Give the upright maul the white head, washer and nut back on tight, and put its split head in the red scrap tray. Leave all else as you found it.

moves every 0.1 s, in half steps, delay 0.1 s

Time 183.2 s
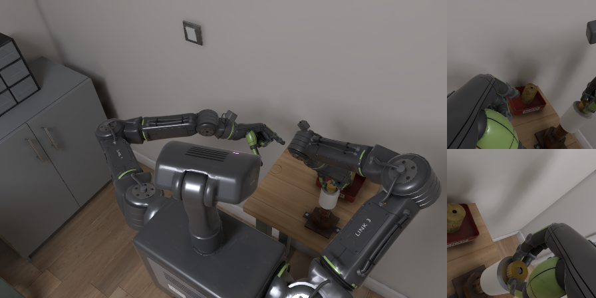C548 R568727417500600500600500490022t515528624i524564625m506565625r490543556l478542551e583649359 L524718445559562448434500425070t515512623i515398625m506456574r490460566l478461560e403697447

R501498496500572500500t501506499i499497499m500497499
R501498496500532500500t500499500i500501500m500501500
Rt500497500i500503500m500503500
Rt500496500i500505500m500505500
Rt500494500i500507500m500506500r500500503l500500502
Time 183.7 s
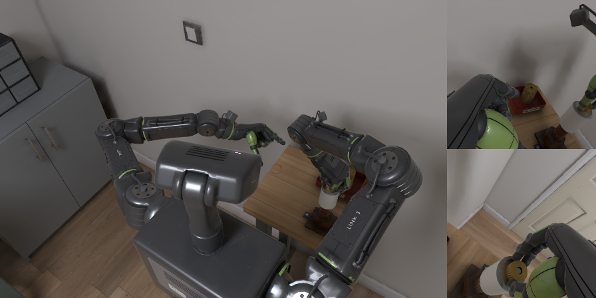C548 R568727417500600500585500448027t515525625i524566625m506568625r490543556l478542551e578652367 L524718445559562448434500425070t515512623i515398625m506456574r490460566l478461560e403696447

Rt500496500m500504500r500499504l501498505
Rt500498500i500503500r500496505l501496505
Rr500498505l501498505
Rr500500504l500500503
Rr500501503l500500503
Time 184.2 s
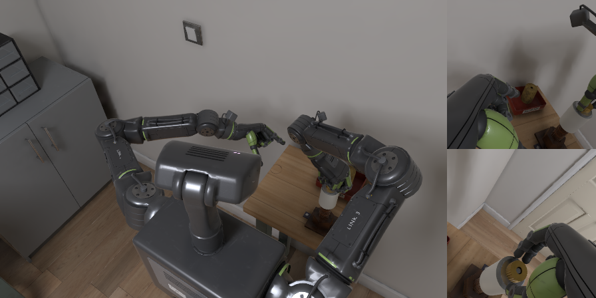C548 R568727417500600500585500448036t515521625i524572625m506572625r490541563l479539558e578652367 L524718445559562448434500425070t515512623i515398625m506456574r490460566l478461560e403696447

Rr500500502
R501498498500490500500
R501498498500448500500r500499501e510484478
R501498496500408500500r500500501
R500496494500392500500r500500501
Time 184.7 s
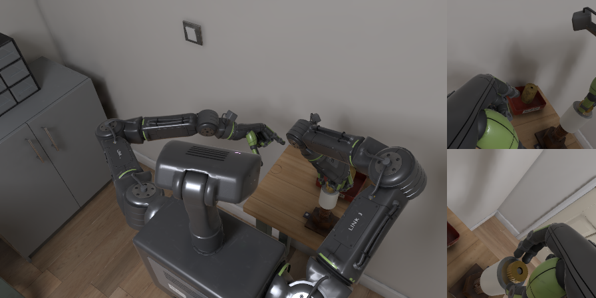C548 R568727417500600500596500473036t515521625i524572625m506572625r490540565l478539559e579651365 L524718445559561448434500425070t515512623i515398625m506456574r490460566l478461560e403697447

R499496496500388500500e551492431
R501498498500388500500
R501500498500386500500e560514412
R499498498500388500500
R499498496500392500500e551532410
